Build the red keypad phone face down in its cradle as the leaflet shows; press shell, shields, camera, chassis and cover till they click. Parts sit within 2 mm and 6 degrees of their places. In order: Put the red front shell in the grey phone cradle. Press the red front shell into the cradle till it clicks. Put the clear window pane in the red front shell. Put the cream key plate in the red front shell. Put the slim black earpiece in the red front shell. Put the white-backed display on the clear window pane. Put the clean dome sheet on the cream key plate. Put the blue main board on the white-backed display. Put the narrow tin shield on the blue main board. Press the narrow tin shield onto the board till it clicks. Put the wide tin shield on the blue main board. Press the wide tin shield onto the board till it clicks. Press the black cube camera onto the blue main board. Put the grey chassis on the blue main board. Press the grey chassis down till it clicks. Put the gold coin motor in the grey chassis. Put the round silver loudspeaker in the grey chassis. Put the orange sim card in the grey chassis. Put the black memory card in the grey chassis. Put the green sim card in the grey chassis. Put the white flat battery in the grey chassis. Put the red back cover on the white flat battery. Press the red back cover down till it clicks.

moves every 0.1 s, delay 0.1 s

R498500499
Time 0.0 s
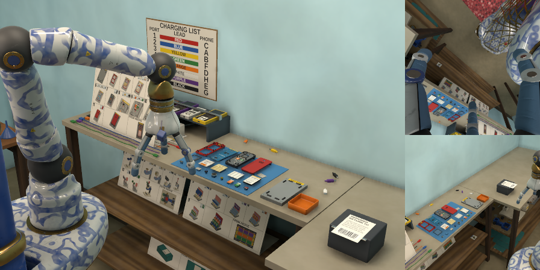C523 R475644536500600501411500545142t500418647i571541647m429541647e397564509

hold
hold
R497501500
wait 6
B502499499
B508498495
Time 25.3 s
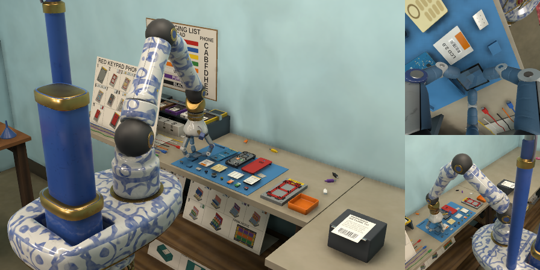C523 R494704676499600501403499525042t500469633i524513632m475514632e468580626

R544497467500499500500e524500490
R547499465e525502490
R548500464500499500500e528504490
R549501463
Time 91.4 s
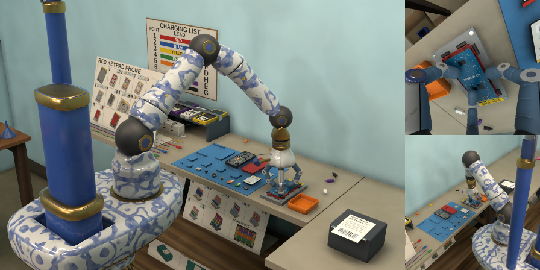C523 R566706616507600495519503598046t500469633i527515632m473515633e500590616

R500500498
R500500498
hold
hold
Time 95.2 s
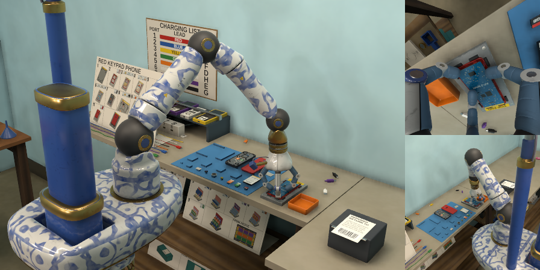C523 R563706610507600495519503598046t500469633i527516632m473515633e499587613

R497499500
R498496500
R499492500
R499487500
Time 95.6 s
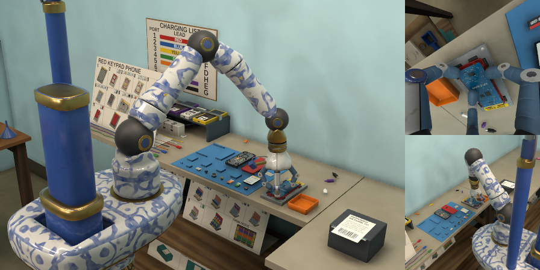C523 R562705610507600495519503598046t500469633i527516632m473515633e498586613

R499484500e494498504
R499487499
R499490499
hold
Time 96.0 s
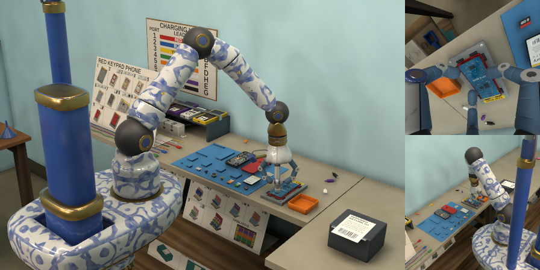C523 R562699610507600495519503598046t500469633i527516632m473515633e495583612

hold
hold
R495500502501503500500t500504500i495497500m505497500
R488499507501508500500t500510500i491495500m510494500
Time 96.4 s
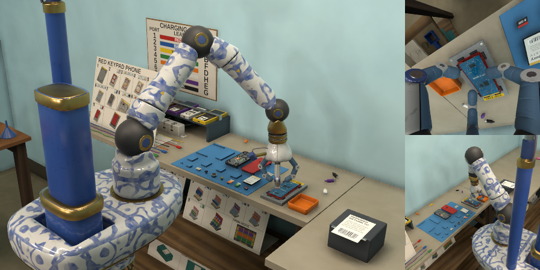C523 R562699610507600496520503598046t500469633i527516632m474515633e494583613

R474499517502517500500t500510500i490494500m510494500
R460499527502526500500t500502500i498499500m502499500
R450499533503533500500t500504497i494496496m506497496
R446499536503536500500t500499500i498499500m502499500e461497524
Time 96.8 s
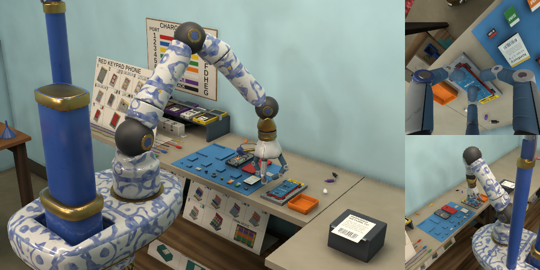C523 R548698620506600497549500587028t500477633i519511632m482511633e482579618

R445499536503537501500t500503501i497498501m503498501e459499523
R446499537503536501500t500503501i498499502e459500519
R445500537503537501500t500504500e458502517
R446500536502537501500t500506496i491495494m509495494e458504516
